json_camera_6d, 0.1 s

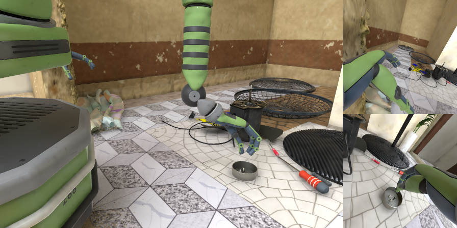R 222 128 767, 21 94 26, 97 -18 -14, 10, tips 23 56 144, 23 79 144, 6 82 143. L -391 -185 991, 75 65 6, -39 52 -76, 118, tips 15 27 141, 23 -110 144, 6 -110 144. Camera 452, 0 -95 -33
{"right": {"position": [0.222, 0.128, 0.767], "rotation": [0.089, -0.287, 0.954, 0.974, -0.176, -0.144], "gripper": 0.010, "thumb": [0.023, 0.056, 0.144], "index": [0.023, 0.079, 0.144], "middle": [0.006, 0.082, 0.143]}, "left": {"position": [-0.391, -0.185, 0.991], "rotation": [0.533, -0.552, -0.642, -0.386, 0.516, -0.765], "gripper": 0.118, "thumb": [0.015, 0.027, 0.141], "index": [0.023, -0.110, 0.144], "middle": [0.006, -0.110, 0.144]}}

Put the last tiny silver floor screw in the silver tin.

{"right": {"position": [0.200, 0.104, 0.766], "rotation": [0.010, -0.305, 0.952, 0.969, -0.231, -0.084], "gripper": 0.010, "thumb": [0.023, 0.056, 0.144], "index": [0.023, 0.079, 0.144], "middle": [0.006, 0.082, 0.143]}, "left": {"position": [-0.391, -0.185, 0.991], "rotation": [0.533, -0.552, -0.642, -0.386, 0.516, -0.764], "gripper": 0.118, "thumb": [0.015, 0.027, 0.141], "index": [0.023, -0.110, 0.144], "middle": [0.006, -0.110, 0.144]}}
